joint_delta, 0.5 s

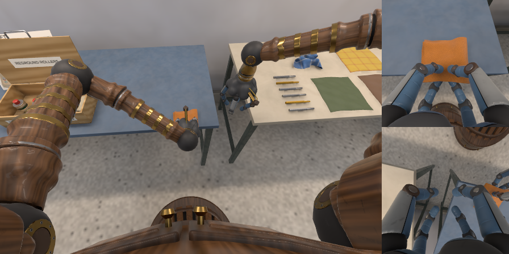R joints 50 104 -116 116 92 -61 3, 603 -256 148, 0 0 -100, 51 86 0, 55, tips 0 -37 179, 37 0 179, 0 37 179, -37 0 179. L joints 15 80 -130 121 -159 86 82, 572 -14 21, 67 -1 -74, 52 -71 47, 23, tips 0 21 179, 20 0 179, 0 -21 179, -20 0 179. Torso joints 364. Base. Camera 105 -7 793, 51 -3 -86, -7 -100 0

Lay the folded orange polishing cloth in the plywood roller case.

R500500500500500500500499t500500500i500500500m500499500r501500500 L500501501502502501500477t500490500i490500500m500510500r510500500 B500500500
